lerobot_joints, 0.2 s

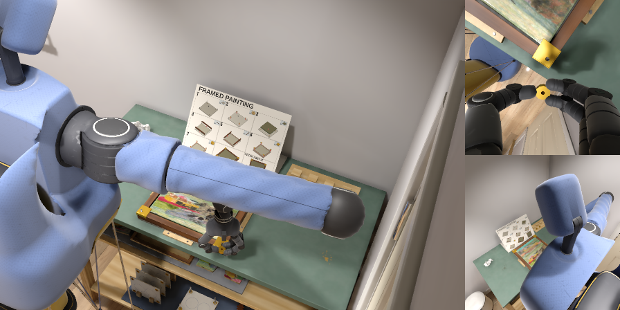R joints 78 81 -123 136 -57 -32 -164, 327 -436 77, 0 0 -100, 51 -86 0, 14, tips 0 -21 159, 15 15 160, -15 15 160. Torso joints 929. Base. Camera -646 -862 1571, 66 28 -70, 43 -90 5
{"j1.pos": 78.4, "j2.pos": 81.0, "j3.pos": -123.3, "j4.pos": 136.4, "j5.pos": -57.4, "j6.pos": -32.3, "j7.pos": -164.3, "grip.pos": 9, "thumb_x.pos": 0.0, "thumb_y.pos": -21.4, "thumb_z.pos": 158.5, "index_x.pos": 15.2, "index_y.pos": 14.6, "index_z.pos": 160.3, "middle_x.pos": -15.2, "middle_y.pos": 15.5, "middle_z.pos": 160.1, "t1.pos": 928.9, "forward.pos": 0.0, "left.pos": 0.0, "turn_left.pos": 0.0}

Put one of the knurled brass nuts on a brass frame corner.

{"j1.pos": 78.3, "j2.pos": 79.7, "j3.pos": -122.9, "j4.pos": 135.8, "j5.pos": -57.6, "j6.pos": -32.0, "j7.pos": -163.4, "grip.pos": 0, "thumb_x.pos": 0.0, "thumb_y.pos": -17.4, "thumb_z.pos": 156.5, "index_x.pos": 15.2, "index_y.pos": 13.3, "index_z.pos": 159.8, "middle_x.pos": -15.2, "middle_y.pos": 11.6, "middle_z.pos": 158.2, "t1.pos": 928.9, "forward.pos": 0.0, "left.pos": 0.0, "turn_left.pos": 0.0}
